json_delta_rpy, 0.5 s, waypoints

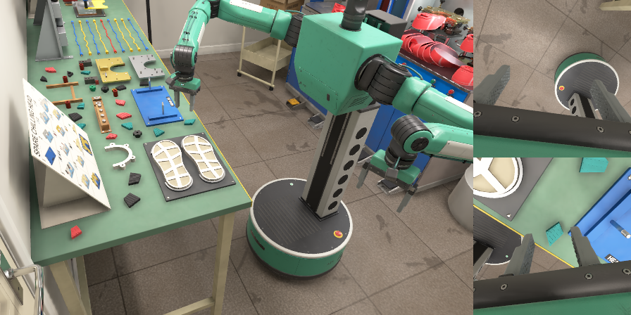R 607 -218 968, 0 0 -100, 68 -73 0, 50. L 345 527 1053, 0 0 -100, 29 -96 0, 110. Base. Camera 1073 884 1700, -43 -64 -63, -87 49 9

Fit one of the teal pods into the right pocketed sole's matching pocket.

{"right": {"position": {"x": -30.3, "y": -22.3, "z": 21.3}, "rotation": {"roll": -0.1, "pitch": 0.3, "yaw": -40.9}, "grip": 0.39}, "left": {"position": {"x": 0.2, "y": 0.1, "z": 0.1}}}
